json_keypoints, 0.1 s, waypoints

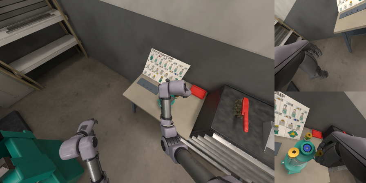R 484 -341 1054, 0 0 -100, 29 -96 0, 19, tips 16 30 124, 22 64 125, 5 64 125, -12 42 57, -27 39 53. L 347 263 984, -1 6 -100, -100 2 1, 60, tips 15 -10 125, 24 -84 126, 5 -84 125, -14 -85 122, -36 -84 109. Base. Camera 225 -9 1643, 48 -7 -87, -14 -99 0
{"right": {"points": [483.8, -341.5, 1174.0, 478.5, -322.8, 1054.0, 489.9, -359.7, 1054.0], "thumb": [15.7, 30.3, 123.8], "index": [21.9, 63.5, 125.0], "middle": [5.0, 64.4, 124.6], "ring": [-11.7, 41.7, 56.5], "little": [-27.4, 38.9, 52.6]}, "left": {"points": [348.4, 255.7, 1104.1, 307.1, 263.3, 984.9, 386.6, 261.8, 983.8], "thumb": [15.2, -9.7, 124.7], "index": [23.9, -84.2, 125.8], "middle": [5.0, -84.2, 125.1], "ring": [-14.2, -84.8, 121.6], "little": [-35.9, -84.3, 109.4]}, "base": [0.0, 0.0, 0.000]}

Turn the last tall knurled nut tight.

{"right": {"points": [482.4, -342.7, 1174.7, 467.3, -328.8, 1054.7, 498.0, -355.3, 1054.6], "thumb": [15.7, 29.3, 123.8], "index": [21.9, 64.5, 125.0], "middle": [5.0, 65.7, 124.3], "ring": [-11.7, 40.9, 57.5], "little": [-27.5, 38.9, 53.0]}, "left": {"points": [346.1, 254.4, 1103.4, 306.1, 263.0, 983.8, 385.9, 261.3, 983.6], "thumb": [15.3, -9.4, 124.7], "index": [23.6, -84.4, 125.8], "ring": [-14.4, -84.6, 121.6], "little": [-35.5, -84.4, 109.4]}, "base": [0.0, 0.3, 0.000]}
